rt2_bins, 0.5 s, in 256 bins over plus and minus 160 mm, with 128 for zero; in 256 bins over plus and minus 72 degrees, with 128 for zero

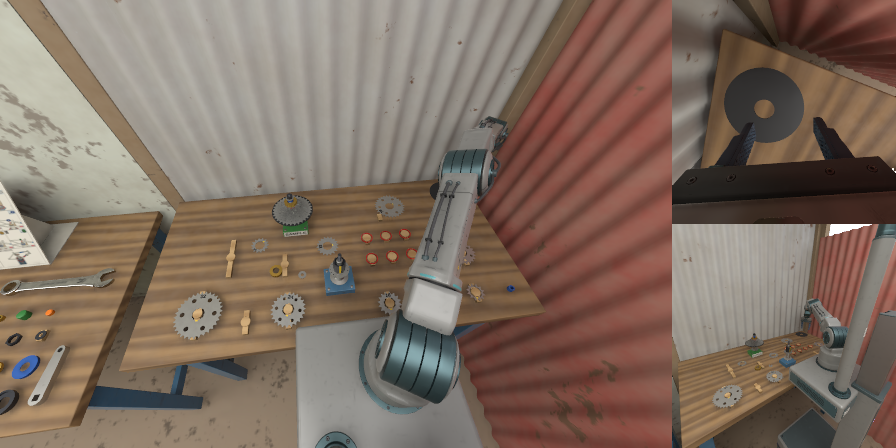R 632 -422 84, 0 0 -100, -90 -43 -1, 71. Base. Head -7 52. Camera -2 141 730, 61 -7 -79, -12 -99 0

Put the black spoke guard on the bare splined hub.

0 125 124 98 128 128 136 90 128 128 128 128 128
